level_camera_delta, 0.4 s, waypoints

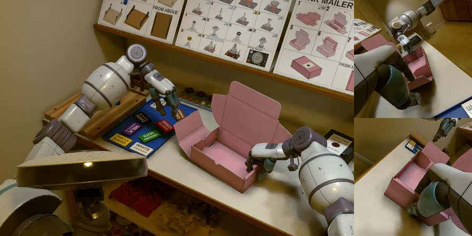R 286 986 1060, -12 99 10, -80 -15 58, 0, tips 21 49 154, 24 76 154, 9 56 79. L -33 875 1291, 22 96 -17, -78 28 57, 18, tips 22 -31 153, 23 -85 155, 9 -54 93. Base. Camera 1852, 0 57 82, 100 0 0

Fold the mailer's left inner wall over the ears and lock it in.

R499505501499500501501t500509498i500499500m500499501 L533494487493512490499t500500500i500499500m500500500 B500500500
